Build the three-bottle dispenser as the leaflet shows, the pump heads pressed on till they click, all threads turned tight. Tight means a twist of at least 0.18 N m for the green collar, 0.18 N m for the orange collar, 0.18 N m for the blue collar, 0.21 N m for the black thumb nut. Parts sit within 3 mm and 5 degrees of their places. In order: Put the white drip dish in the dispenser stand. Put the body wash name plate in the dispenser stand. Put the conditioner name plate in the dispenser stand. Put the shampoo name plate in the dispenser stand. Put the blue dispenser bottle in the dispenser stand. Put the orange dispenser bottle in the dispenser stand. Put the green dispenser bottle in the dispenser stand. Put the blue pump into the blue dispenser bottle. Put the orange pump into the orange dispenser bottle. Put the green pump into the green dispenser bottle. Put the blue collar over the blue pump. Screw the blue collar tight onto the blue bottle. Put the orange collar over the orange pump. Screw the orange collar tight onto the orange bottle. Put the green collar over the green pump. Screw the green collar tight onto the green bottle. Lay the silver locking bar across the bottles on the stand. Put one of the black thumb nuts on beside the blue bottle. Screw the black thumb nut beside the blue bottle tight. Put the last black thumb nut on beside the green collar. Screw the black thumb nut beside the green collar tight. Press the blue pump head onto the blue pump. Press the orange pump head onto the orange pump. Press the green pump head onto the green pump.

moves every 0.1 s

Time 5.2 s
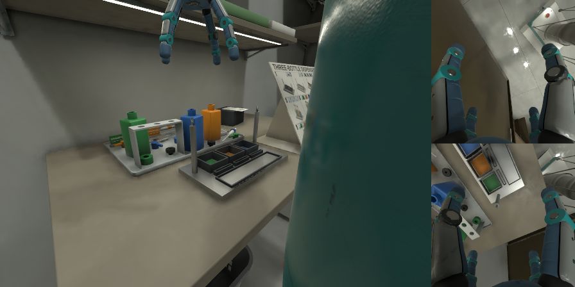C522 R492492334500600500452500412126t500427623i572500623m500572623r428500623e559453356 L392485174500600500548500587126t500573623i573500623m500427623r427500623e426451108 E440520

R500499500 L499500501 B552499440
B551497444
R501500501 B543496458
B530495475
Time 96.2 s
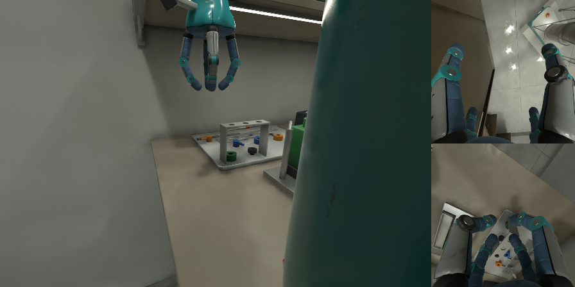C522 R498503333500600500483500599030t500478623i521500623m500522623r479500623e568449353 L393486174500600500548500588126t500573623i573500623m500427623r427500623e422451111 E440520

hold
R501500501500501500500 B500500500
R508503503500506500500
R517506506500513500500
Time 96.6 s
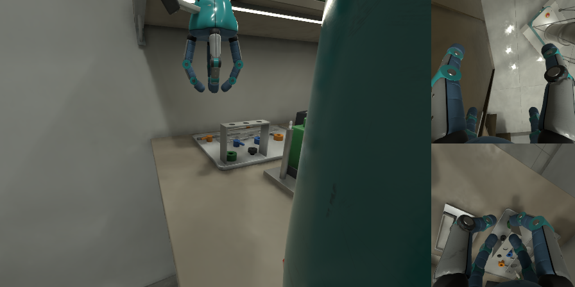C522 R500504334500600500490500599030t500478623i521500623m500522623r479500623e570449353 L393486174500600500548500587126t500573623i573500623m500427623r427500623e422451111 E440520

R525511512500521500500
R530515516500527499500
R536518518500531499500
R540519518501533499500
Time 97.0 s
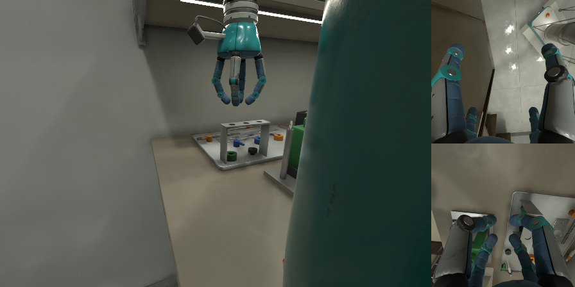C522 R513512342501600499531500595030t500478623i521500623m500522623r479500623e583451346 L393486174500600500548500587126t500573623i573500623m500427623r427500623e422451111 E440520

R540519519501534499500
R539519519500534499500
R539519520499534499500e525502476
R539518520499534498500e521502479 L500499500
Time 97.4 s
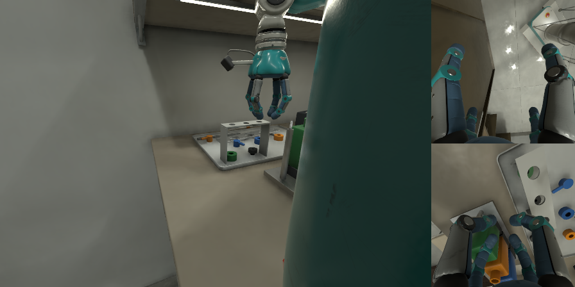C522 R530520351502600498574500567030t500478623i521500623m500522623r479500623e597451336 L393486174500600500548500587126t500573623i573500623m500427623r427500623e422451111 E440520

R538517520498533497500
R537517521497534497500
R534515520495533495500
R531513520493533494500
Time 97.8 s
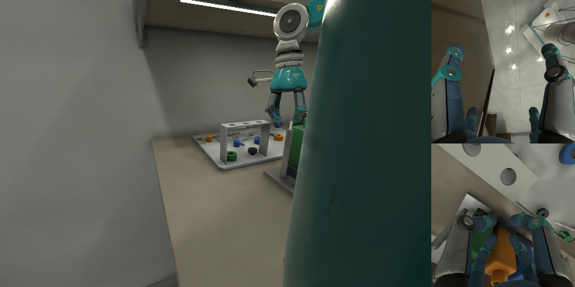C522 R545528360506599489597497523030t500478623i521500623m500522623r479500623e601450330 L392486174500600500548500587126t500573623i573500623m500427623r427500623e422451111 E440520

R525514519492532492500
R518516516491530491500e487504517
R506519511491527489500
R495521507492523489500
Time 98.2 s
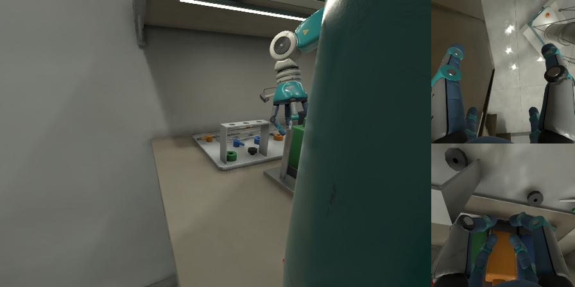C522 R551536366512595472596482481030t500478623i521500623m500522623r479500623e595451337 L392486174500600500548500587126t500573623i573500623m500427623r427500623e422451111 E440520

R493520503494516491500
R495516501497509494500
R498508500
hold
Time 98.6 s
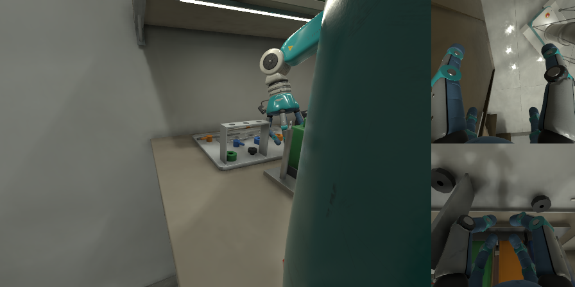C522 R549542366516593467592474470030t500478623i521500623m500522623r479500623e588453344 L392486174500600500548500587126t500573623i573500623m500427623r427500623e422451111 E440520

R500499500500500500500
hold
hold
R502505499495500498500
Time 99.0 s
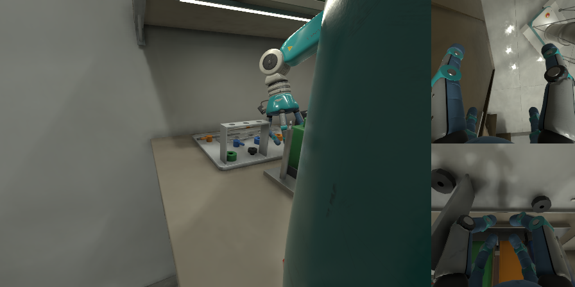C522 R549542366516593466592473470030t500478623i521500623m500522623r479500623e588453344 L392486174500600500548500587126t500573623i573500623m500427623r427500623e422451111 E440520

R504511499490501497500
R503514500493501497500
R501514500498500499500
R501511499
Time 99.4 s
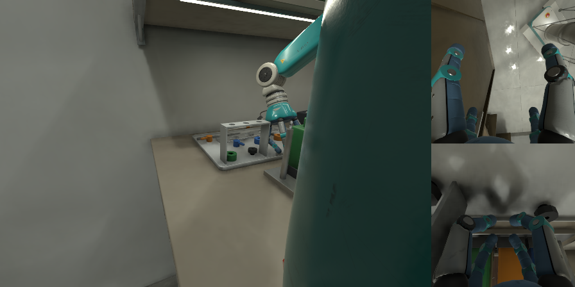C522 R550548366519589458590467472030t500478623i521500623m500522623r479500623e582455349 L392486174500600500548500587126t500573623i573500623m500427623r427500623e422451111 E440520

R501507500
R500503500
R501501498
R502499496
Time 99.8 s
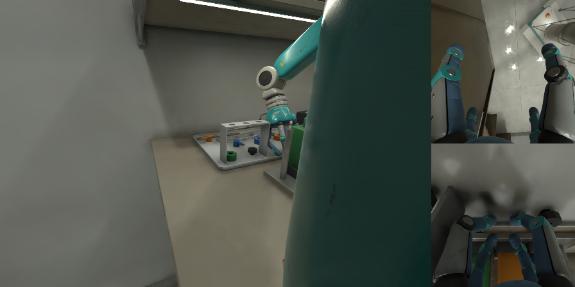C522 R550550365519589458590468472030t500478623i521500623m500522623r479500623e581456349 L392486174500600500548500587126t500573623i573500623m500427623r427500623e422451111 E440520

R502499495
R503499494
R503499493
R504499491
